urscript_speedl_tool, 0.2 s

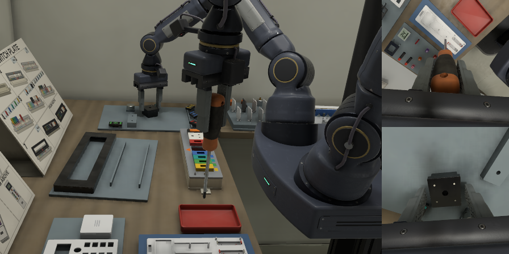R -111 485 1332, 0 100 0, -83 0 -56, 57. L 54 248 627, 0 100 0, 73 -1 69, 33. Base. Camera 529, 3 38 92, 100 -7 0

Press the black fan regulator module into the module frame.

speedl(in_tool([0.005, -0.002, 0.005, 0.00, 0.00, 0.00]), a=5) # right
rq_move(123) # right
speedl(in_tool([0.000, 0.000, 0.000, 0.00, 0.00, 0.00]), a=5) # left
rq_move(255) # left
set_base([0.000, 0.000, 0.00])
